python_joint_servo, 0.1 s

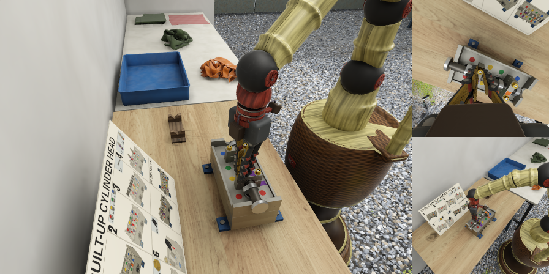R joints -27 7 29 92 0 52 1, 521 247 160, 1 0 -100, 44 -90 1, 12. Torso joints 165. Base. Camera 713 703 659, -16 -76 -63, -98 19 1
arm.servo_j([-0.467, 0.115, 0.500, 1.604, -0.006, 0.914, 0.011])
arm.gripper.move(0.012)
torso.move(0.165)
base.move(0.000, 0.000, 0.000)

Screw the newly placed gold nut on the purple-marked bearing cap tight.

arm.servo_j([-0.465, 0.115, 0.500, 1.603, 0.003, 0.916, 0.492])
arm.gripper.move(0.000)
